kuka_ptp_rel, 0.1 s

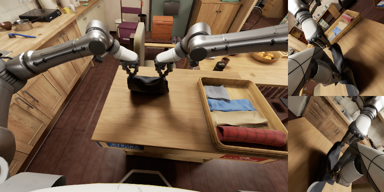R joints 93 59 -91 119 91 -35 -9, 598 -54 179, 18 -1 -98, 7 100 0, 0, tips 17 39 134, 19 51 134, 7 49 68, -11 47 60. L joints 62 56 -51 119 86 -63 -17, 598 101 179, 17 1 -98, -8 100 0, 0, tips 18 -45 135, 18 -61 135, 7 -49 68, -11 -47 61. Torso joints 680. Base. Camera 132 6 574, 63 4 -78, 7 -100 0

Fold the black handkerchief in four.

R: PTP_REL {A1 -0.58, A2 0.35, A3 -0.41, A4 1.48, A5 -2.48, A6 0.40, A7 2.06}
L: PTP_REL {A1 -0.74, A2 0.17, A3 -0.27, A4 0.94, A5 -0.63, A6 0.29, A7 0.70}
